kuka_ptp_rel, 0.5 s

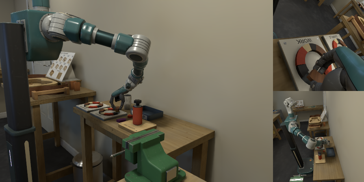R joints 70 50 -107 92 122 -52 -101, 418 -129 50, 4 8 -100, -49 87 5, 21, tips 15 30 124, 23 66 126, 6 66 125, -10 43 56, -22 42 51. Torso joints 876. Camera -436 -1062 432, 72 66 -22, 68 -74 1

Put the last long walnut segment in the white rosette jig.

PTP_REL {A1 -1.55, A2 -0.24, A3 0.52, A4 -1.39, A5 0.35, A6 0.06, A7 -2.27}
GRIP(6.0)
